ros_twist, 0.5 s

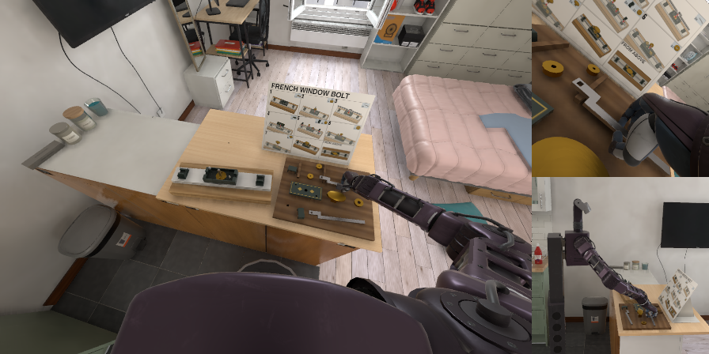R 501 -290 20, 2 6 -100, 99 -16 1, 3, tips 15 27 90, 15 48 91, 6 37 58, -8 34 52, -17 33 47. Base. Head 5 59. Camera 119 2 685, 52 4 -86, 8 -100 0

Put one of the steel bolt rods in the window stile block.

twist: {linear: {x: 0.001, y: 0.000, z: 0.011}, angular: {x: 0.00, y: 0.00, z: 0.00}}
gripper: {position: 0.000}
thumb: {thumb_x: 0.000, thumb_y: 0.000, thumb_z: 0.000}
index: {index_x: 0.000, index_y: 0.000, index_z: 0.000}
middle: {middle_x: 0.000, middle_y: 0.000, middle_z: -0.006}
ring: {ring_x: 0.000, ring_y: 0.000, ring_z: -0.006}
little: {little_x: -0.001, little_y: 0.000, little_z: -0.006}
cmd_vel: {linear: {x: 0.000, y: 0.000}, angular: {z: 0.000}}
head: {pan: 0.00, tilt: 0.00}
